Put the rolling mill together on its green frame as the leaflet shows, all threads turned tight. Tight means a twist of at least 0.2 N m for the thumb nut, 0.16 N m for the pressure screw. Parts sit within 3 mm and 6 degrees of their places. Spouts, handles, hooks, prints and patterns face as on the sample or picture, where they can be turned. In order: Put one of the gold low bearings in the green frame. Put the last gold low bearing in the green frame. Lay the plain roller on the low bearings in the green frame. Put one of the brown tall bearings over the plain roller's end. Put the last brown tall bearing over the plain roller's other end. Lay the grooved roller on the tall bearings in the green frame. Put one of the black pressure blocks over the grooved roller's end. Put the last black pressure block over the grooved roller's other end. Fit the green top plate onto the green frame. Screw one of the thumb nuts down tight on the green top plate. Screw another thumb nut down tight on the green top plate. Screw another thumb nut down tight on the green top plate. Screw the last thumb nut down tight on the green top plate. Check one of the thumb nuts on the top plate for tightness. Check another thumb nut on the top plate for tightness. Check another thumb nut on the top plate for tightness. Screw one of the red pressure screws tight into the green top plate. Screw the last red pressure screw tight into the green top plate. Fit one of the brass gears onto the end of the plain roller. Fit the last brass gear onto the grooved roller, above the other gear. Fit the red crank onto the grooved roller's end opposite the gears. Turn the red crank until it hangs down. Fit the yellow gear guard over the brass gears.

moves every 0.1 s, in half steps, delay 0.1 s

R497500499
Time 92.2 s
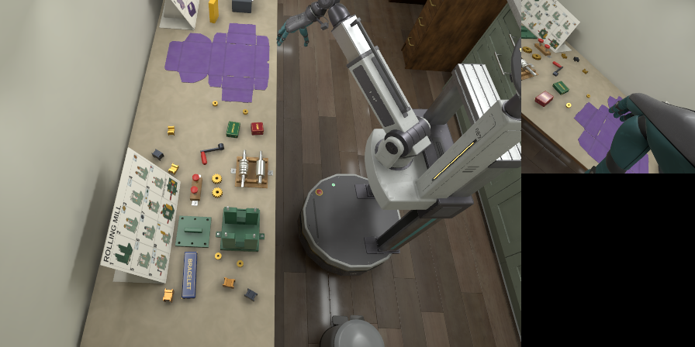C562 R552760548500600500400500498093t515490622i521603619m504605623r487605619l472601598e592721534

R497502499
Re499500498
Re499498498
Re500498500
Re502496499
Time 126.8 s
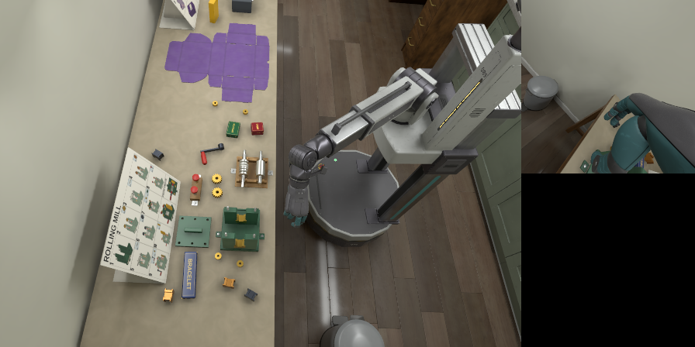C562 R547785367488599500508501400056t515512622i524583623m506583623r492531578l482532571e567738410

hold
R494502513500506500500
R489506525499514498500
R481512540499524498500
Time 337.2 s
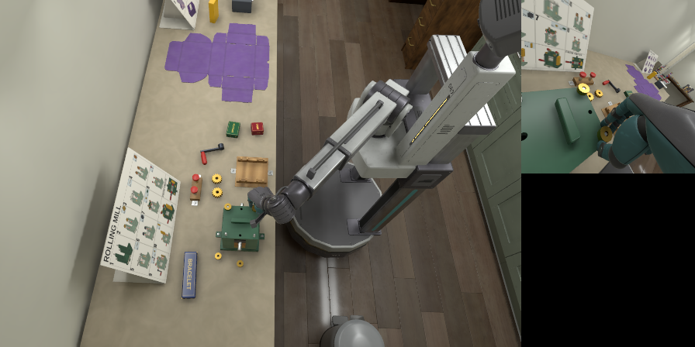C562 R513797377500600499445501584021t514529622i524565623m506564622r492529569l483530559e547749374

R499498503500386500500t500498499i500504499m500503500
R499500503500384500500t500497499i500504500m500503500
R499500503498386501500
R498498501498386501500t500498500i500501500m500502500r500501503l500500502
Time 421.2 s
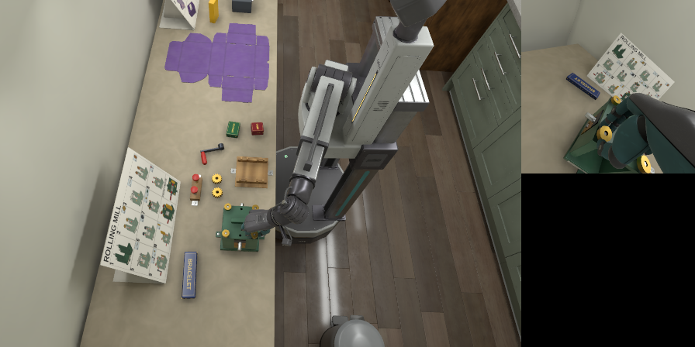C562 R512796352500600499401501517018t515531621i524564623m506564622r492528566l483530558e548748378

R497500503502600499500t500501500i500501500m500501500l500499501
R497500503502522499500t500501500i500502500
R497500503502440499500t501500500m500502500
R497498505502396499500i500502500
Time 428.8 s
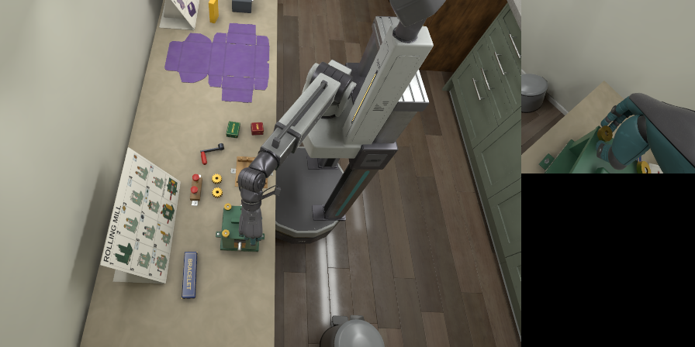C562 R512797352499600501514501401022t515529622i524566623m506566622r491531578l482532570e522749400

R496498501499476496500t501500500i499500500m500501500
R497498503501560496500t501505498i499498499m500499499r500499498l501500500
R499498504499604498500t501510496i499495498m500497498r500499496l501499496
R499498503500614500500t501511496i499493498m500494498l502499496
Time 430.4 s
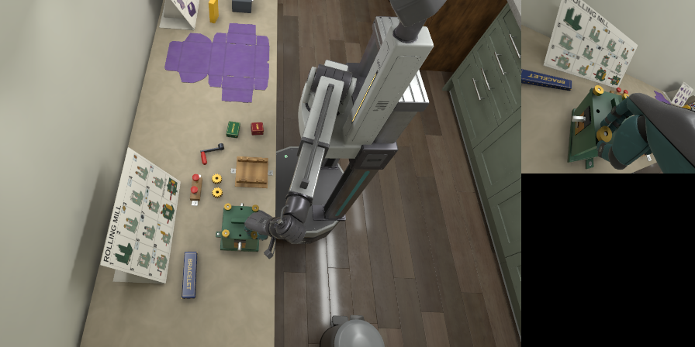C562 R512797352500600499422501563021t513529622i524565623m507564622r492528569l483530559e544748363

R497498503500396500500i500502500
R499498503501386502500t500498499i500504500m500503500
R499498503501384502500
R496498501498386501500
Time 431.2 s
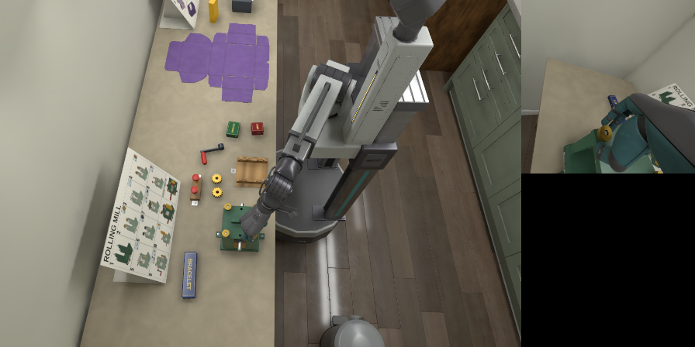C562 R512797352500600502436502423028t515526621i524570623m507569623r492530573l483531563e540749396

R494498500497384499500l499501507
R496498499497384499500t500502500i500499500m500498500l499501506
R498496501497384499500t500505500i500496500m500495500r500500501l500501503
R496496501497392499500t500505500m500495500
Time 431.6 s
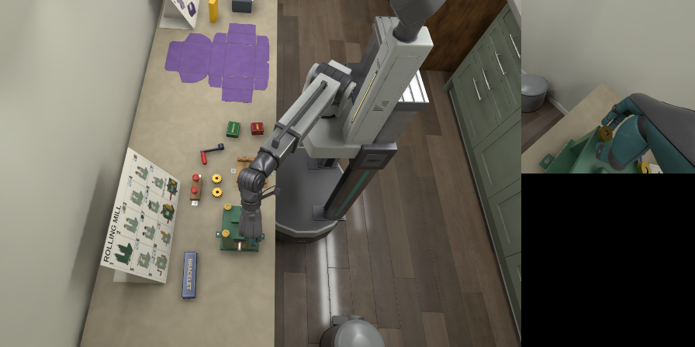C562 R512797352499600501515501401027t515527622i524569623m507568623r492531578l482532570e522749400

R496498499499432496500t500505500i500496500m500495500
R496498501499474496500t500504500i500496500m500500499
R499498503499494498500t500502499i499500500m500498499
Rt500506498i499498500m500496499r500499498l500500499
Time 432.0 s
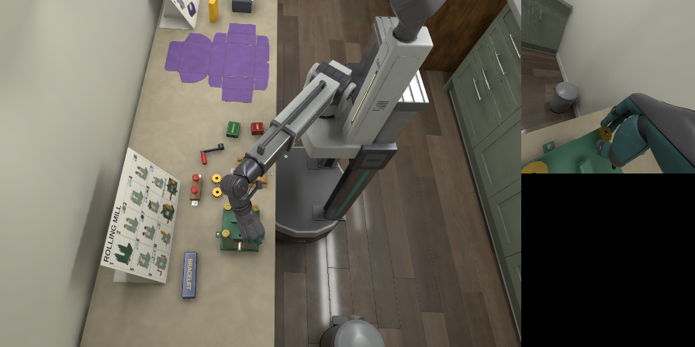C562 R512797352499600500553500415020t515531622i524566623m507566623r492531578l482532570e510749394

Rt501509497i499496499m499493498r500499496l501499496
R499500503502508499500l502499496
R499500503502546499500t501510497i499495499m500493498r500499496l502500496
R499500503500588500500r500499496l502500496
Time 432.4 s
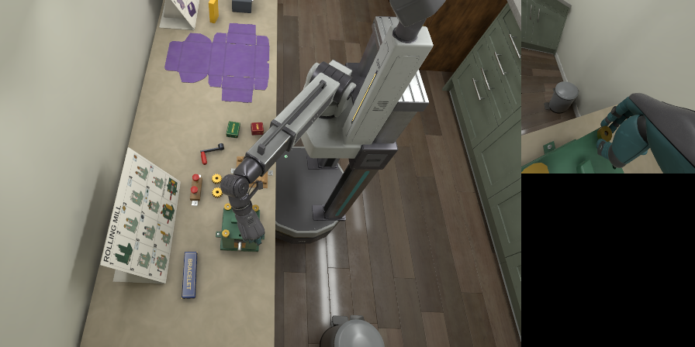C562 R512797352500600501548501412018t515531622i524565623m506564623r492530575l483531566e510749394

R499500503500610500500t501510497r500499496l501499496
R499500503500614500500t502512497i499495499r500499496l501499496
R499500503500616500500t502513496i499494498m500492497r500499496l500499496
R499500503498614501500i499493498r500499496
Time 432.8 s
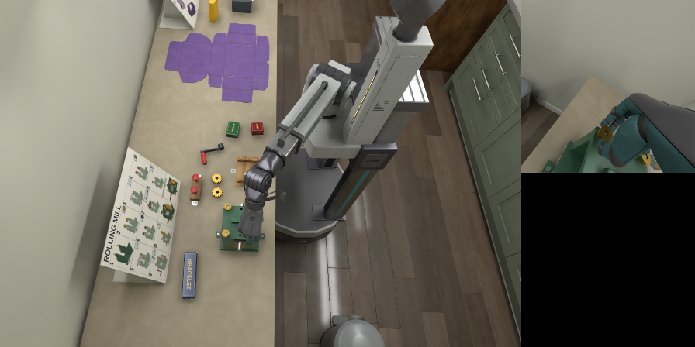C562 R512797352501600501472502404018t515532622i524565623m506564623r492529571l484530561e526749401

R498500501499614503500r500499496l500500498
R498500501501614502500r500499496l500501499
R496500501503616501500r500500496l500501499
R496500501503616501500
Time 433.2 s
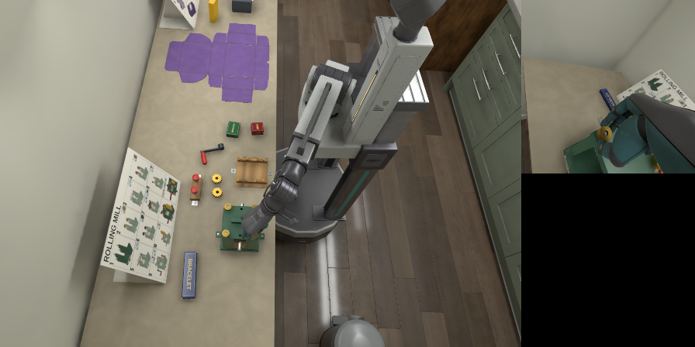C562 R512797352501600500410501456017t515532622i524565623m507564623r492528567l483530558e543749393

R496500501501616502500
R496502501501616502500t502510496i499495499m499495498
R496502501502616499500t501504499i500499500m500498500r500500499
R496500501504600499500t500501500i500501500m500501500r500500501
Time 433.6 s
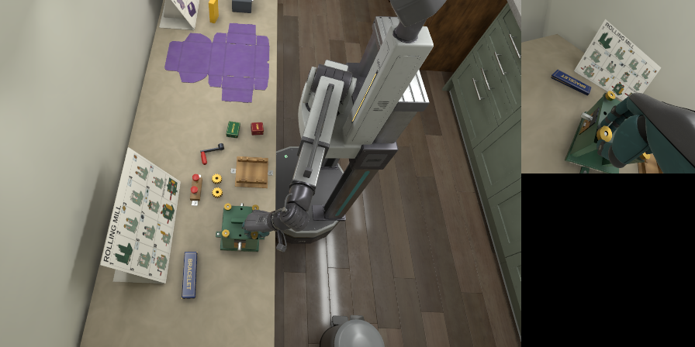C562 R512797352500600499407500537018t515531622i524564623m506563623r492528565l483531557e547749373

R497500503504522499500t501500500i500501500
R497500503502440499500t501500500i500502500m500501500
R497498505500396500500t501500500m500501500r500500499
R499498503500386500500t500498500i500504500m500504500r500500499
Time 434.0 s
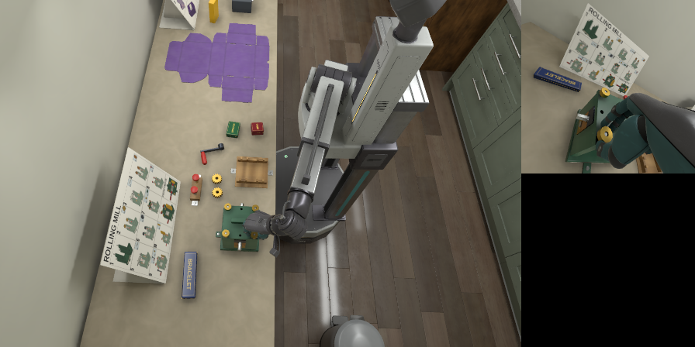C562 R512797352501600500407501536022t515529622i524566623m506565623r492528566l483531557e546749367

R499498503498384501500t499497499m500505500
R497498503498384501500i500502500m500503500
R497498503498386501500t500498500m500502500r500500503l500500502
R496498501497386499500r500500505l499500509
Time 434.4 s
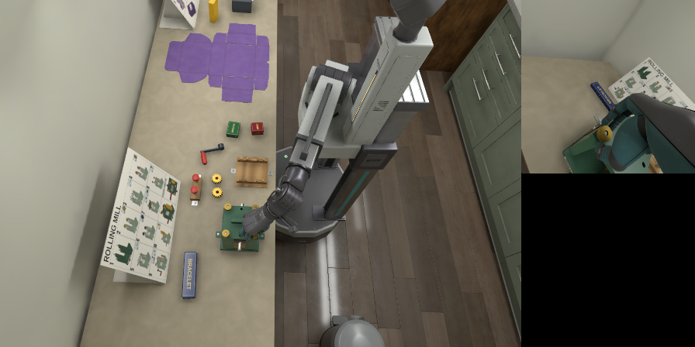C562 R512797352500600502411501455028t515526622i524569623m506569623r492528566l483531557e545749389

R496498501496386499500r499502508l499500506
R496496501496386499500t500502500m500498500r499503509l499502511
R496496501497386499500t500506500i499497500m500495500l500502507
R496498501497386499500m500495500
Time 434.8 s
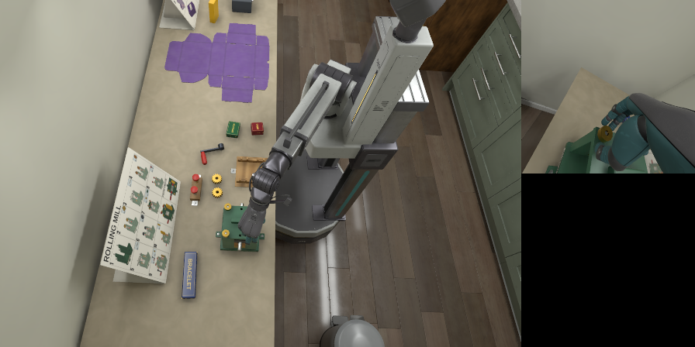C562 R512797352499600502473501404028t515526622i524569623m506569623r491530576l482531568e532749400

R496498501497384499500t500505500i500497500m500495500
R496498501497400499500t500504500i500497500m500499500
R496498501499478496500t500500499i500499500m500498499
R497498503501562496500t500506498m500496499r500500499
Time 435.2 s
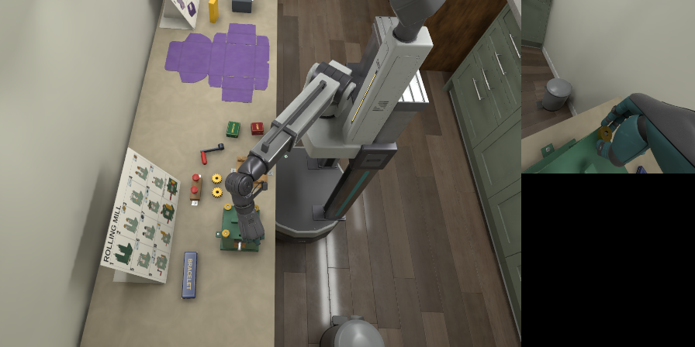C562 R512797352499600500543501410020t515530623i524566623m506565623r491531578l482532570e513749396

R499498504499604498500t501511496i499497499m500494498r500499496l501499497
R499500503500614500500t502513496i499495499m500493498l502499496
R500500500500614500500t503512496i499494499m499492497r500499496
R500498500500614500500r500499496l502500496
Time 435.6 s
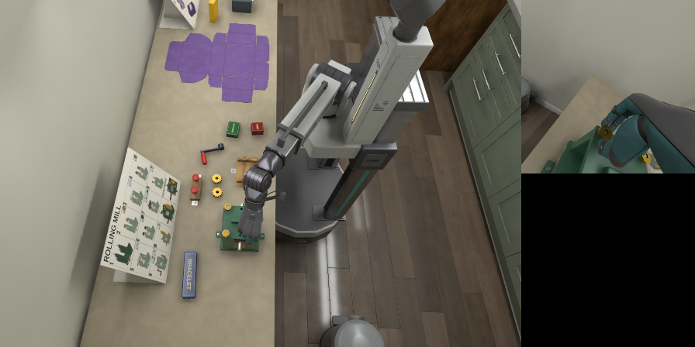C562 R512797352501600501472501404018t514532621i523566623m507564623r491531575l483531567e526749401

R498500501501616502500r500499496l501499496
R497500499501616502500r500499496l501499496
R497500499501616502500t502512496r500499496l500499496
R496500499501616502500r500499496
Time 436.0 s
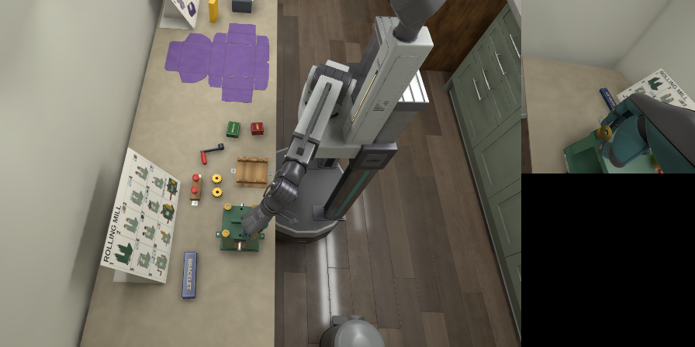C562 R512797352501600500410501456017t515532621i523566623m506563623r492529571l484530562e543749393

R496500499501616502500r500499496l500500498
R496500499503616501500t502510497i500496499m500496498
R496500501502616499500t501504499i500499500m500499500r500500501
R494500502502600499500t500501500i500501500m500501500l500500501
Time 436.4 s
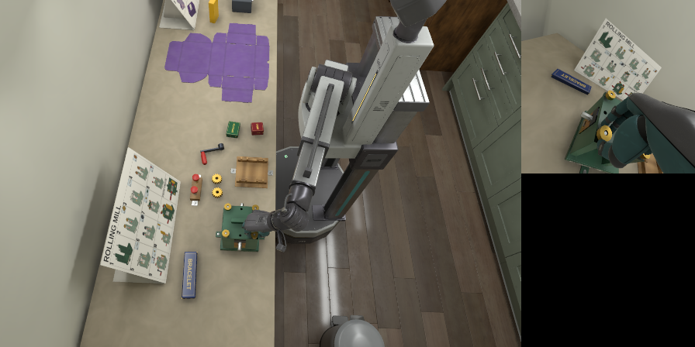C562 R512797352501600499407501537018t514531622i524565623m506563622r492528568l483530559e547749373

R494500502503522501500t501500500i500502500m500501500
R496498501503440501500t501500500m500501500l500500501
R497498503500396500500i500502500m500502500
R499498503500386500500t500499499i500503500m500504500
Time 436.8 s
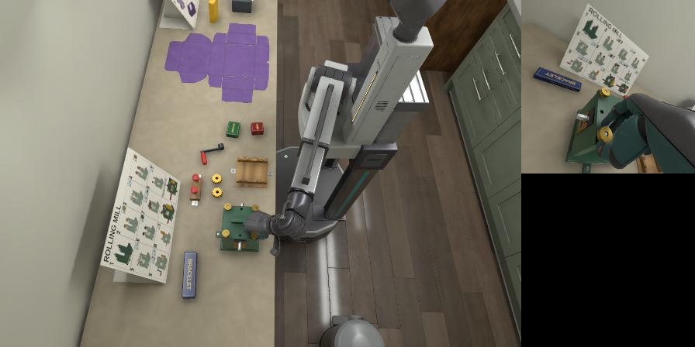C562 R512797352500600500407500536022t515529622i524567623m506564623r492528570l483530560e546749367

R499498503498386501500t500498499i500503500m500504500
R496498501498386501500t500498499i500501500
R496498501498384501500t500498500m500503500r500501502l500500502
R496498501496386501500r500502505l500501505
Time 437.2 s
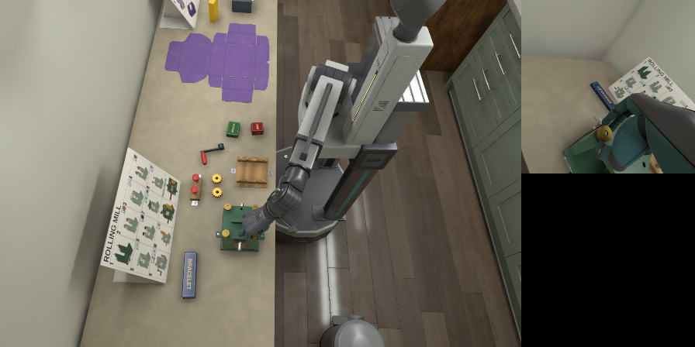C562 R512797352501600502411501455027t515527621i524569623m506568623r492529570l483530560e545749388

R497496503496386499500i500501500
R496496501497386499500r500501505l499502507
R496496501497386499500m501500500l499501506
R496498499497386499500t500501500m501499500r499501503l499501506
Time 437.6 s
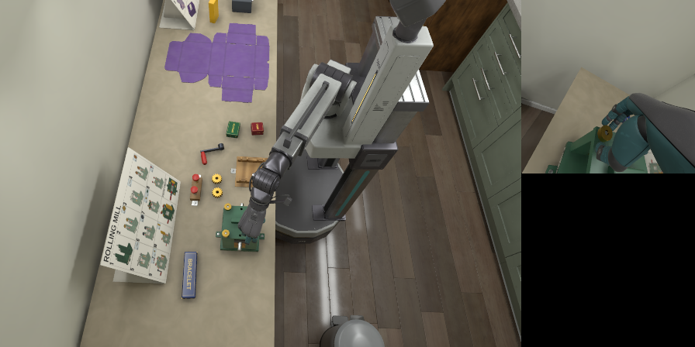C562 R512797352499600502473501404029t515526622i524570623m506570623r492530576l482531567e532749400

R496498499497386499500t500504500i500497500m500496500l500501503
R496498501497392497500i500494500m500496500
R496498501499430496500t500504500i500497500m500496500
Rt500503500i500497500m500496500
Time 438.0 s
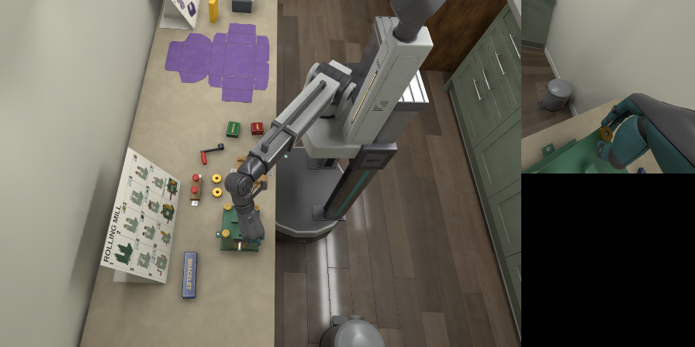C562 R512797352499600500548500412022t515529622i524566623m506567623r491531579l482532570e513749396

Rt500503500i500501500m500501500
Rt500502500i500499500m500499500
Rt501508497i499496499m500495498r500499497l501500498
Rt502517493i499490498m499489496r501499496l501499496
R498498501500506500500t502519492i499490497m499488495r501499496l502499496
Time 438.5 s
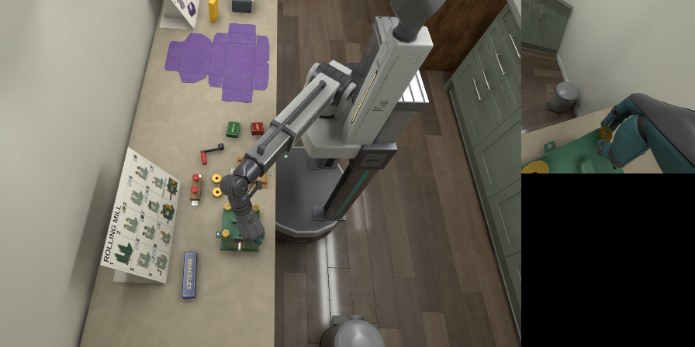C562 R512797352500600500552500415019t515532621i524565623m506566623r491531577l482532569e509749394

R499498503500542500500r500499496l502499496
R501498502500580500500t502519492i498490497r500499496l502500496
R503496501500598500500t502521492i498489498r500499496l501499496
R503496501500596500500t504524490i498488497m500489496r500499496l501499496
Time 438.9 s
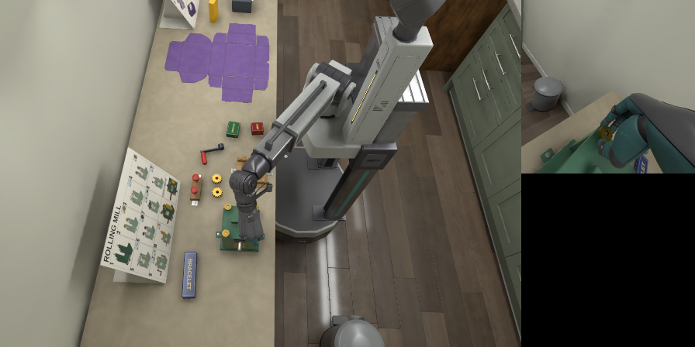C562 R512797352500600501517501401016t514532621i524564622m505563622r492530573l484531563e516749398

R500496500498562501500t505526488i497487497m500487495r500499496l500499496
R500496500498524501500t506528487i497486496m500486494r500499496
Rt507528487r500499496
Rr500500496l500501499
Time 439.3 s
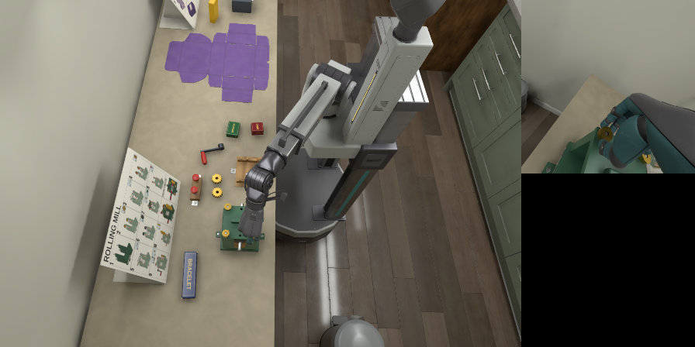C562 R512797352500600500480501402016t513532621i524563623m505563622r492528568l484530559e527749401

R498498501500508500500
R498498501500546500500
R498498501500578500500r500500497l500500499
R498498501498562501500
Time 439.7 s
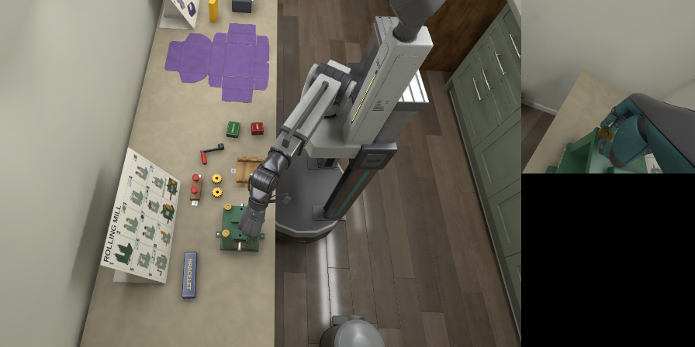C562 R512797352500600501460501409015t513533621i524563623m505563622r492529566l483531557e531749401

R498496501
R498496501500506500500
hold
hold
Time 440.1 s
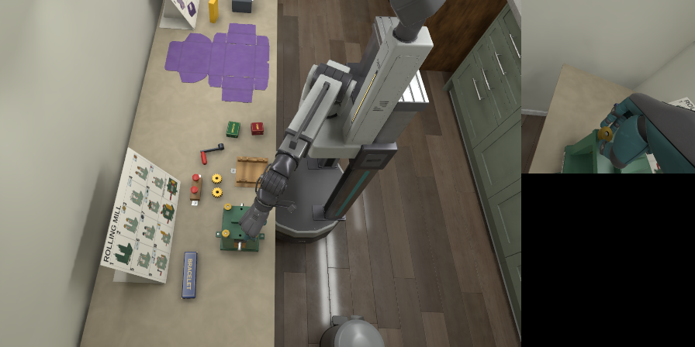C562 R512797352500600500442500418015t512533621i524563623m505563622r492528564l483531556e537749399

R496498501500516500500t509528486r500501498
R496498501500530500500
R498498501500538500500
R497498499500536500500
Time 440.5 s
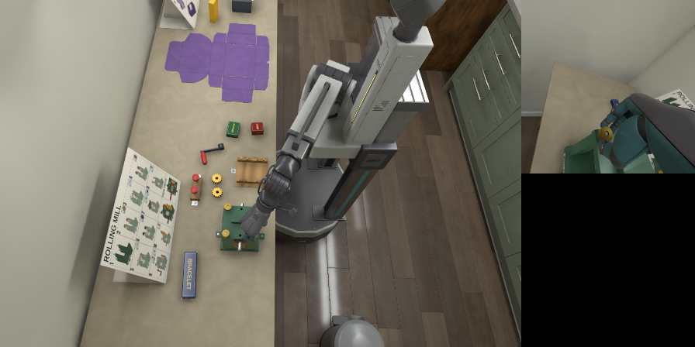C562 R512797352500600500432500427015t512533621i524563623m505563622r492529564l483531556e539749398

R496498501500524500500
hold
R496498501
Rt512528487
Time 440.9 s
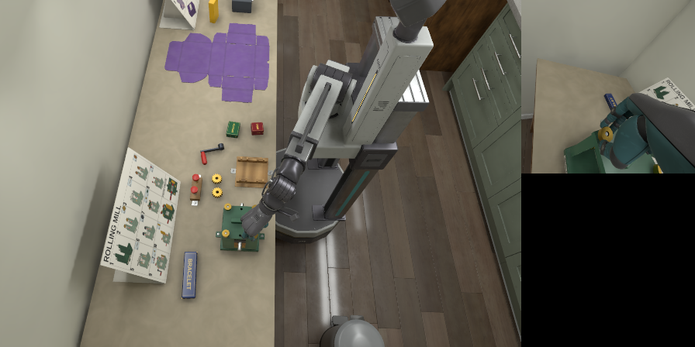C562 R512797352500600500423500437015t511533621i524562622m505563622r492529564l483531556e542749396

R496498501502504499500
R496498501502518499500
R496498501500532500500
R496498501500538500500t512529486i497486495
R496498501500536500500
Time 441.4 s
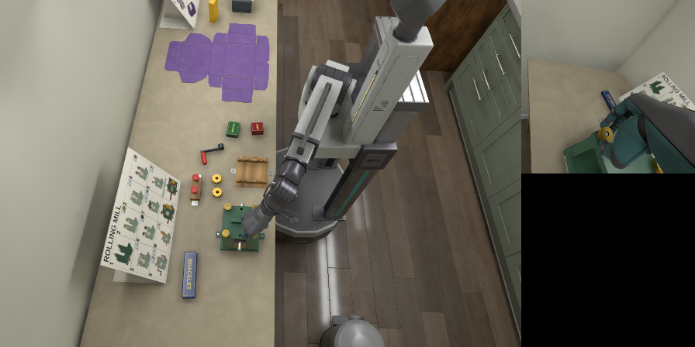C562 R512797352500600500416500446015t511532621i524563623m505563622r492529564l483531556e543749393

R497498499500524500500
Rt514529486
hold
hold
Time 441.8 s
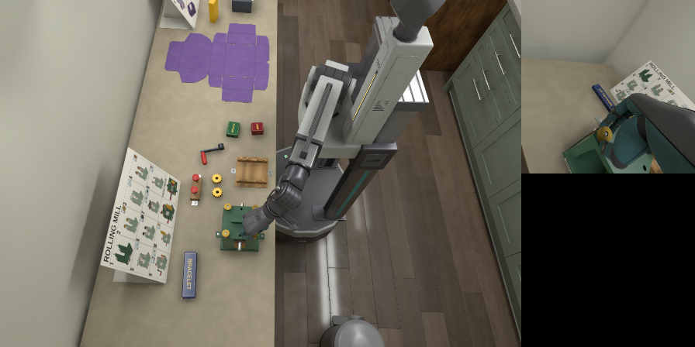C562 R512797352500600500408500461015t510532621i524562622m505563622r492529564l483531556e545749390

Rt509516494i498493498m500493497
R498496501t499500500i500499500m499500500r501500500
R497498503t500499500i500501500m500501500r500499500
R497500503500494500500r499500500
R497500505502454499500t501500500i500501500m500501500r499500500
R497500505501412497500t501500500i500501500m500501500
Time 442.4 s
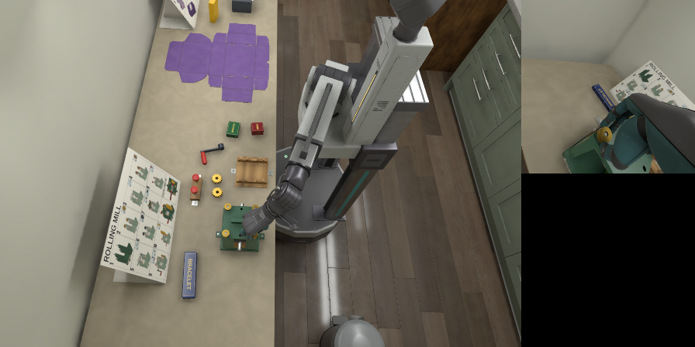C562 R512797352500600500409500459019t509530621i524564622m505564622r493529564l483531556e545749390

R497498503499390498500t501495500i500505500m500505500
R497496503498386501500t503494500i500507500m501506500r500501505l500501505
R497496503496386501500t504495500i499507500r500501506l500499507
R496498501497386499500t505503501i499501501m501499501r499502513l499502513
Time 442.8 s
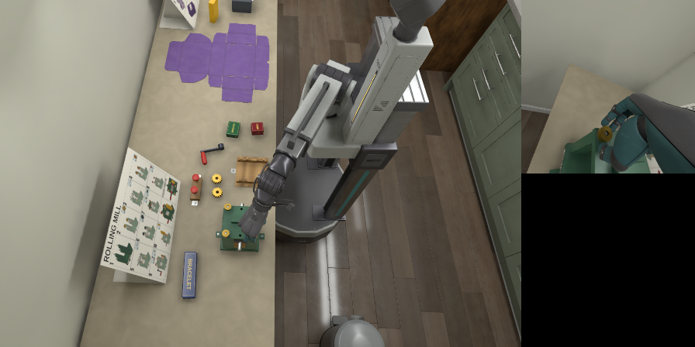C562 R512797352500600502458502409027t510526621i524569622m505569622r492529565l483531557e533749400

R496498501497386499500t503505501i500494501m501496501
R496498501497392497500i500490500m500496500l500502507
R496498501499430496500t501505500i500494500m500494500
R496498501499472498500t500501499i500497499m500498499
